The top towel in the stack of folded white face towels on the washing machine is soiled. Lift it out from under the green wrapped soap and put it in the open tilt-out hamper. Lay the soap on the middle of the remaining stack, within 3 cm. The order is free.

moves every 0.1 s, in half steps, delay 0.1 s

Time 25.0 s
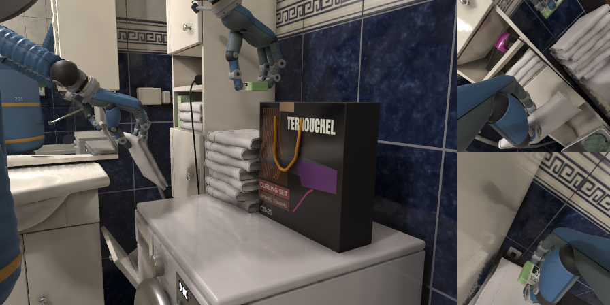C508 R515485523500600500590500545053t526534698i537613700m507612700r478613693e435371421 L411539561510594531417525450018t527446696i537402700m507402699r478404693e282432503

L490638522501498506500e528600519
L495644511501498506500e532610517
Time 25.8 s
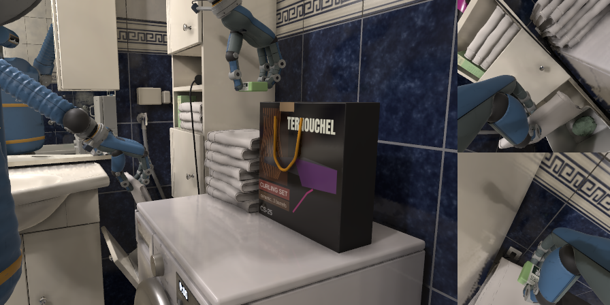C508 R515485524500600500590500544053t526534698i537613700m507612700r478613693e435372421 L410576564504595529416519449018t527446697i537402700m507402699r478404693e290457506

hold
hold
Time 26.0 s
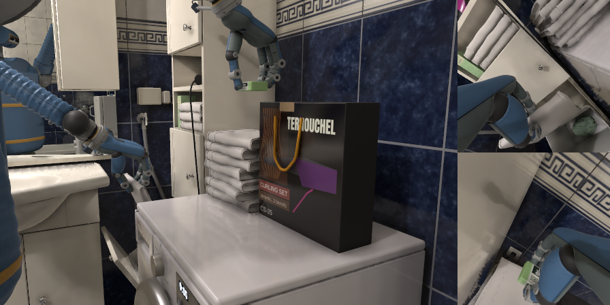C508 R515485523500600500590500544053t527534698i537613700m507612700r478613693e435372421 L410577564504595530416520449018t527446697i537402700m507402699r478404693e290458506

hold
hold
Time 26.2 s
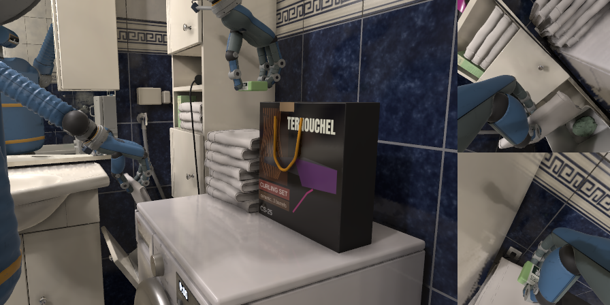C508 R515485523500600500590500544053t527534698i537613700m507612700r478612693e436372421 L410577564504595530416520449018t527446697i537402700m507402699r478404693e290459506

hold
L496502499
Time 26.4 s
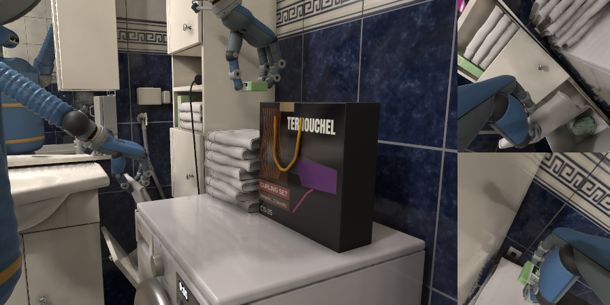C508 R515485523500600500590500544053t527534698i537613700m507612700r478612693e436372421 L410577564504595530416520449018t527446697i537402700m507402699r478404693e290459506

hold
hold
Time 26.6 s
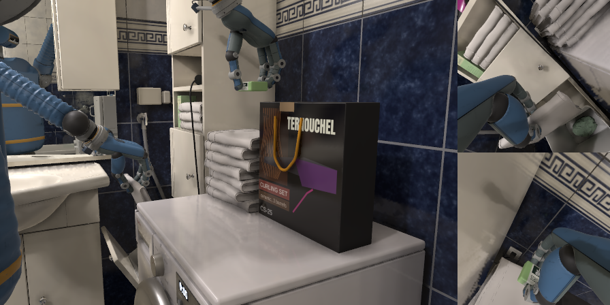C508 R515485523500600500590500545053t527534698i537613700m507612700r478612693e436372421 L410577564504595530416520449018t527446697i537402700m507402699r478404693e290459506

hold
hold
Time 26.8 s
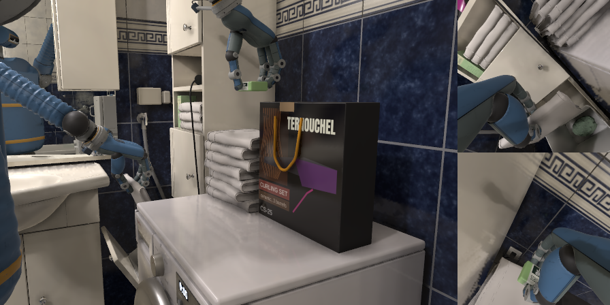C508 R515485523500600500590500545053t527534698i537613700m507612700r478612693e436372421 L410577564504595530416520449018t527446697i537402700m507402699r478404693e290459506

R498526499 L503544499
R498554499 L506588502e525576495
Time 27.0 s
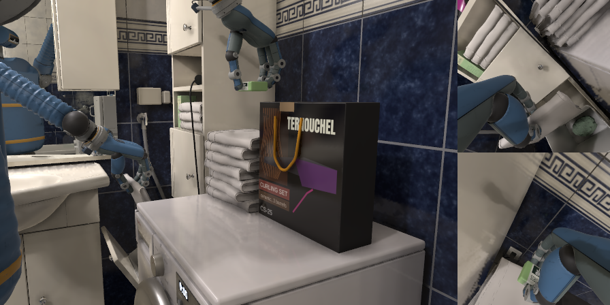C508 R515485523500600500590500545053t527534698i537613700m507612700r478612693e436372421 L410578564504595530416520449018t527446697i537402700m507402699r478404693e290459506

R499578497 L511628502e536612490
R499586497 L513640506e537628484
